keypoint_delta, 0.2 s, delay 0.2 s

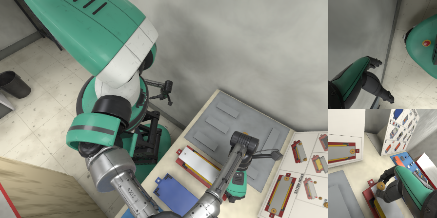R 224 660 48, 0 100 0, -15 0 -99, 19, tips 16 29 124, 24 63 125, 6 64 125, -10 43 55, -22 42 51. L -94 969 665, -80 60 9, -57 -69 -44, 96, tips 15 12 123, 21 -106 124, 4 -106 125, -13 -107 122, -28 -104 102. Base. Camera 1574, -3 86 51, 100 4 0

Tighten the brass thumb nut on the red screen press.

R500500500493500496505500504t500499500i500501500m500501500r500500500l501499500 L500500500 B500500500
